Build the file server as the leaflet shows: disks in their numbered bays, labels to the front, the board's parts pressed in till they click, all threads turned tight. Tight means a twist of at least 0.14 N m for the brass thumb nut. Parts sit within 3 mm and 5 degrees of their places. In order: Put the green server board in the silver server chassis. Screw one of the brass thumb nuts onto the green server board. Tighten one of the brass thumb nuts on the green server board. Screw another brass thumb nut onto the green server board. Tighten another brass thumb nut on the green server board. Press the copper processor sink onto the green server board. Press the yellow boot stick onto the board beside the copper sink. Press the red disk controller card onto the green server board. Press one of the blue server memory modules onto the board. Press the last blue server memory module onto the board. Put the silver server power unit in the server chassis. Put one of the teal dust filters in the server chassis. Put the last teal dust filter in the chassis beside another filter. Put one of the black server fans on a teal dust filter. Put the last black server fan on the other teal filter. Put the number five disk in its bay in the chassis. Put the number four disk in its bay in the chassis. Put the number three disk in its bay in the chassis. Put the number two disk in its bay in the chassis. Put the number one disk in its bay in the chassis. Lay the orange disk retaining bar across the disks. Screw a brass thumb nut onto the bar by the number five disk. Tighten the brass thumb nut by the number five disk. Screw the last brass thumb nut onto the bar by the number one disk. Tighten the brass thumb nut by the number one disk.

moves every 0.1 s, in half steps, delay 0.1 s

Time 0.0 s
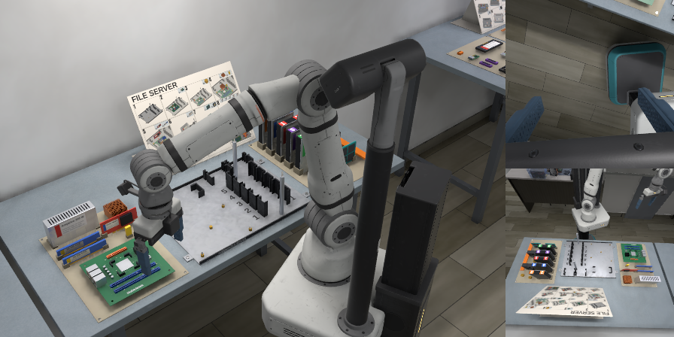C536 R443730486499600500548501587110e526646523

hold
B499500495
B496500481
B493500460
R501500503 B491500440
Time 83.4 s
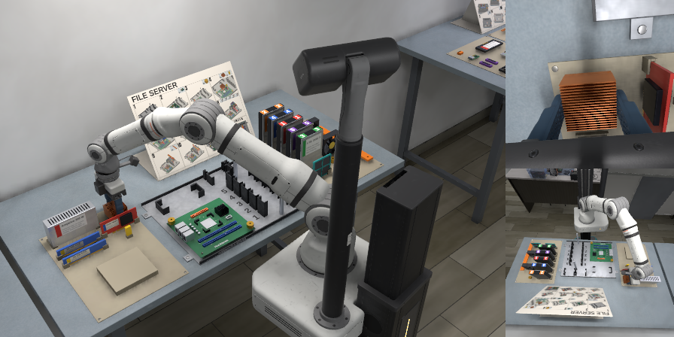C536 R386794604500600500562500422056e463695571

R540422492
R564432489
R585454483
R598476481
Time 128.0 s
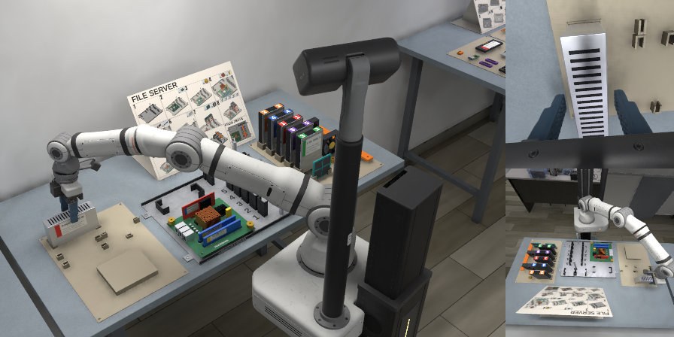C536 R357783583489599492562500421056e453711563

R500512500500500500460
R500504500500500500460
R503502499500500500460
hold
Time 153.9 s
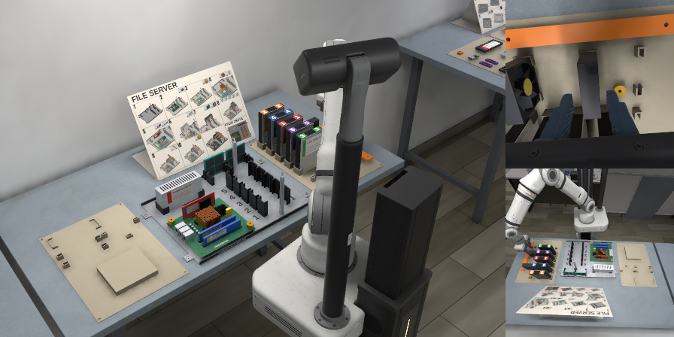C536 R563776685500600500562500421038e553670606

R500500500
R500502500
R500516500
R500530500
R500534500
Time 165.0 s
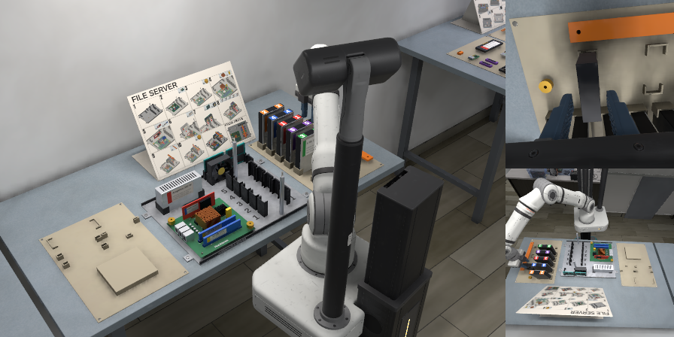C536 R546779707500600501562501421038e545686620

R501518498
R500510500500500500483
R500504500
hold
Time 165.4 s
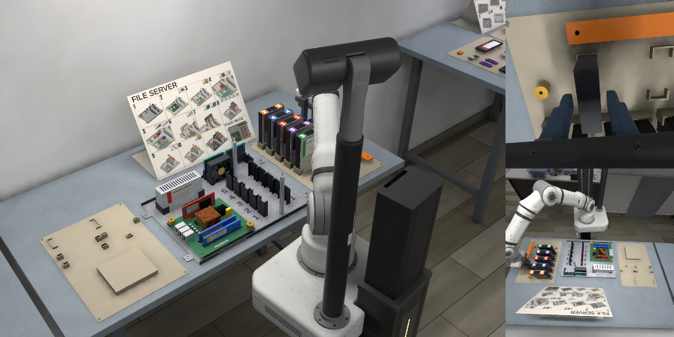C536 R546783707500600501562501421036e545687621

hold
hold
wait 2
R500476500
R500450500
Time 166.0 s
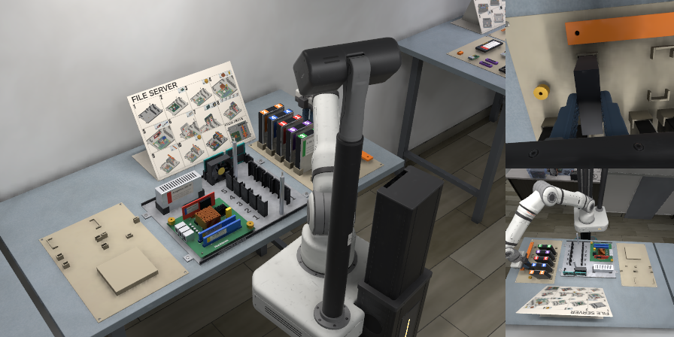C536 R547784707500600501562501421024e545687621

R500422500
R500408500
R500394500
R499392497
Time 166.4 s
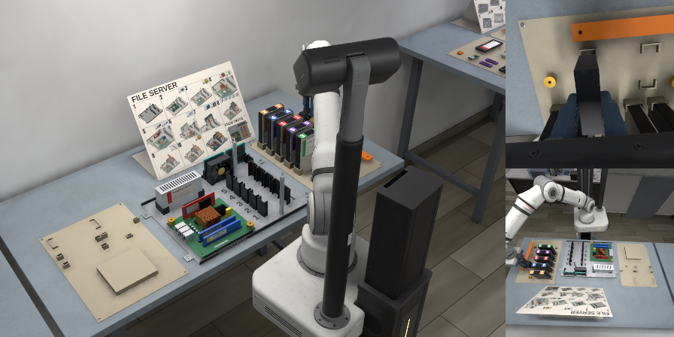C536 R546769707500600501562501421024e545682618

R494394494
R481404486
R454440466
R427476447
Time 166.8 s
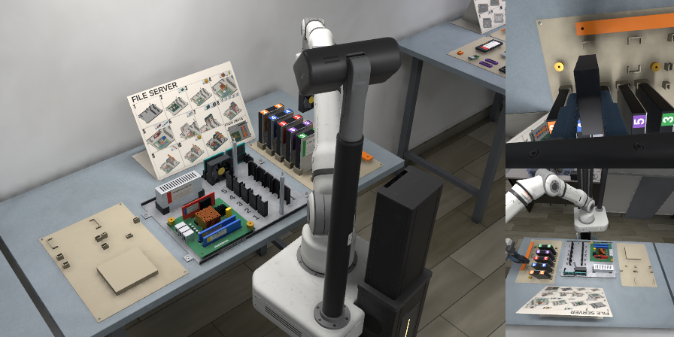C536 R545747706500600501562501421024e544676613

R413496437
R411498436
R411500436
R411500436
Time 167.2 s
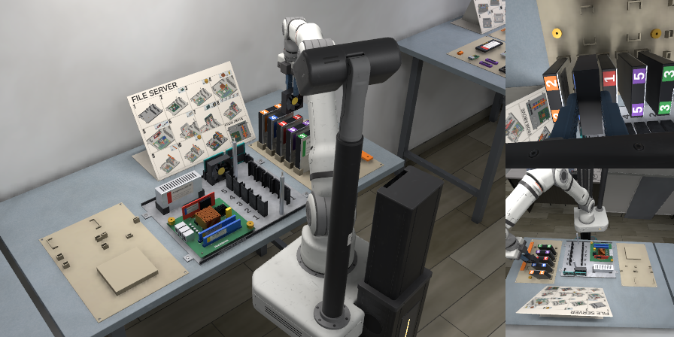C536 R527744693500600501562501421024e537667602

R413500437
R413500437
R413500437
R413500437
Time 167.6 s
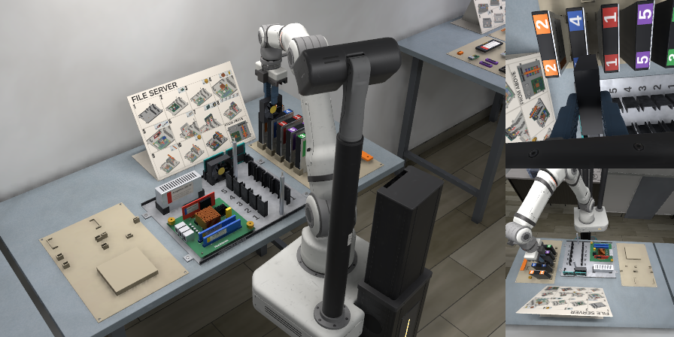C536 R508744680500600501562501421024e530661592

R413504437
R416510440
R437540455
R461572471
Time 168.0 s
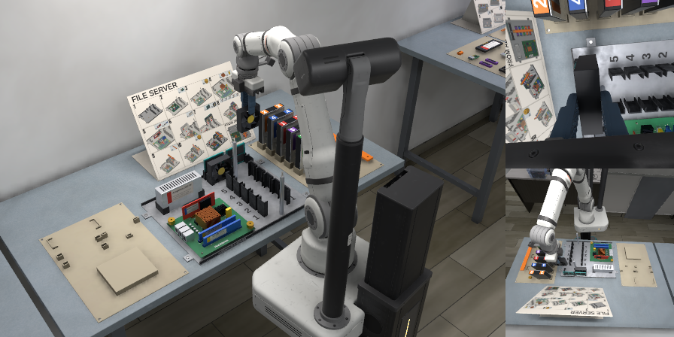C536 R489745667500600501562501421024e524657585

R483594488
R495596496
R500582500
R502560501
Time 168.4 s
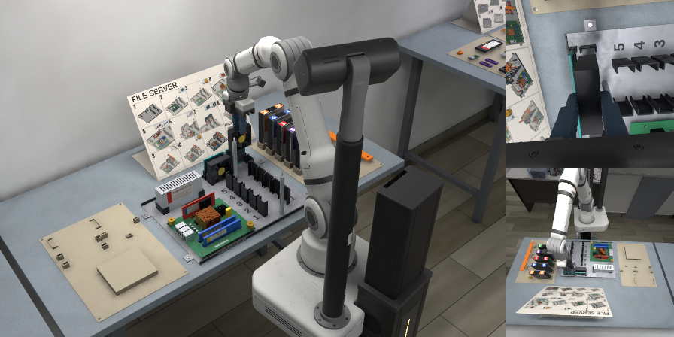C536 R484763663500600500562501421024e520661588

R502536501
R500520500
R501508498
hold
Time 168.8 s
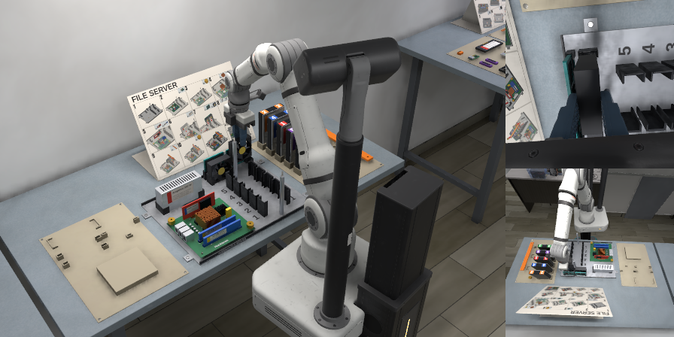C536 R484773663499600501562501421024e518663592

hold
hold
R500508500
R500518500
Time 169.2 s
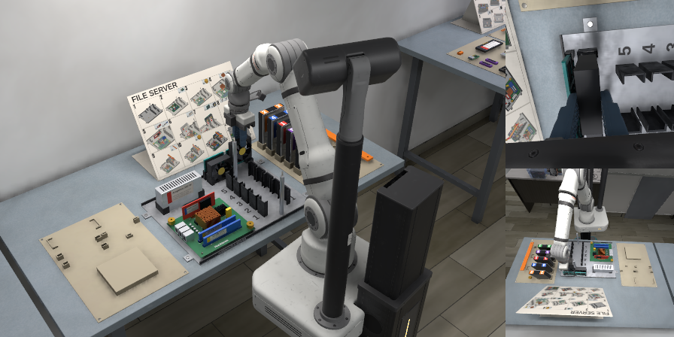C536 R484773663499600501562501421024e518663592

R500528500
R502534501
R500536500
R500534500
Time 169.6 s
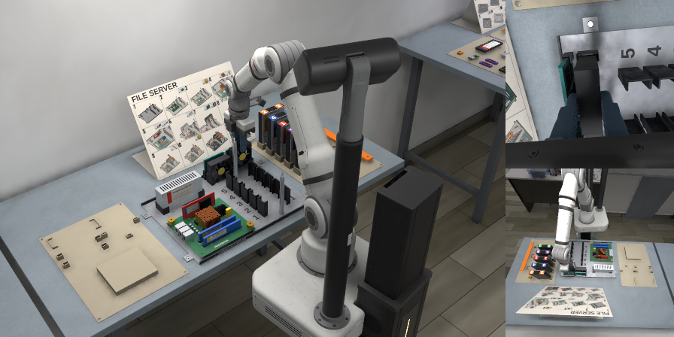C536 R484780663499600501562501421024e517665594

R500520500
hold
hold
R500500500500500500510
R500500500500500500506
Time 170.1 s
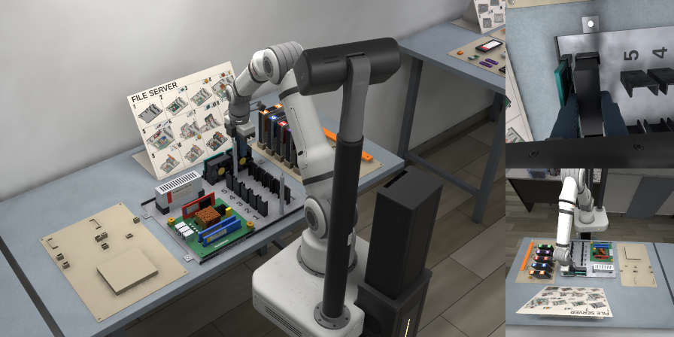C536 R484784663499600501562501421024e516667596

hold
hold
R501488498
R503468499
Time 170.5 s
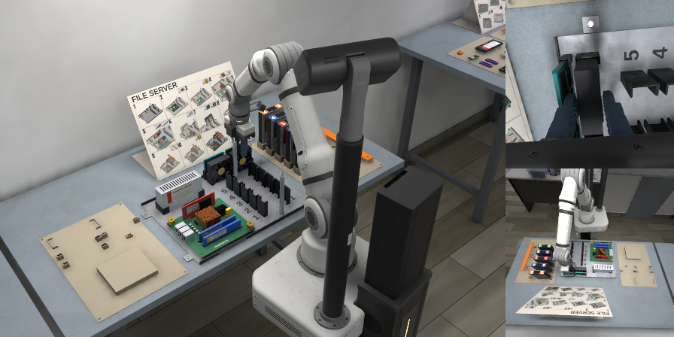C536 R484784663499600501562501421030e516667596

R514450502500490500500
R533440508500470500500
R553440511500454500500
R565444512500442500500
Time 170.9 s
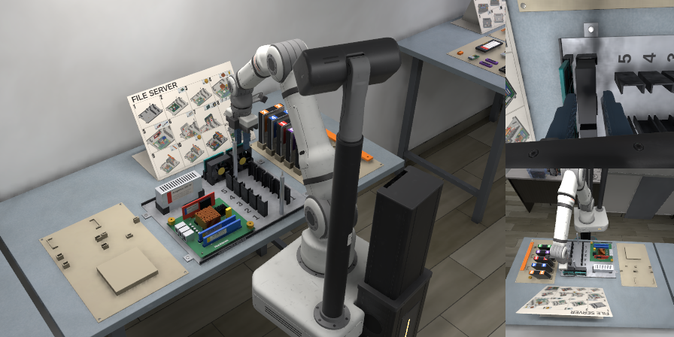C536 R487774664499600501569501428030e519663593

R573450515500436500540
R577456516501432498540
R577466516501432498540
R575476516500434500540
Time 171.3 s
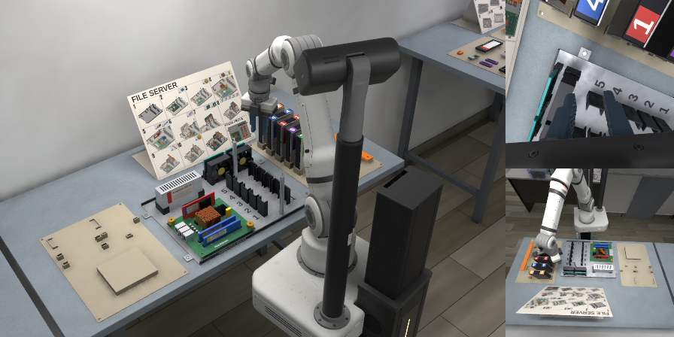C536 R502763667500600501594501466036e528659589

R573486515500434500540
R573492515501432498540
R573496515501434498540
R573496515500436500538
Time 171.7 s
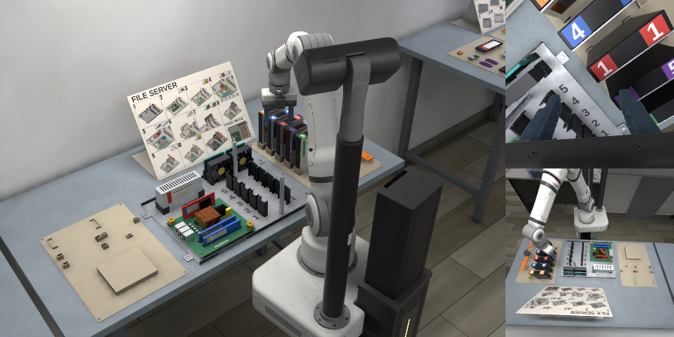C536 R518760670500600501599500515072e534657588

R563496514500442500500
R549496511501454498500
R534498507501468498500
R522500505500482500500
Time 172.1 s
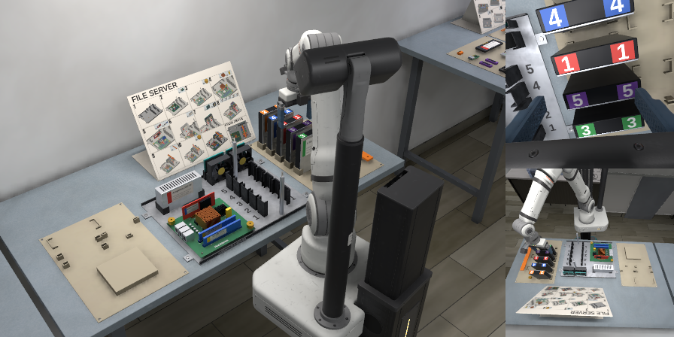C536 R532759672500600501584500554108e539658589

R510500501500492500500
hold
R500500500
hold
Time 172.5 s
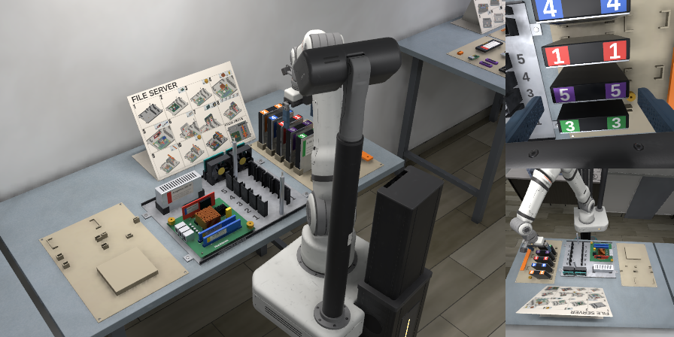C536 R535759673500600501579499561110e541658590

hold
R500512500
R500526500
R502536501
R500536500
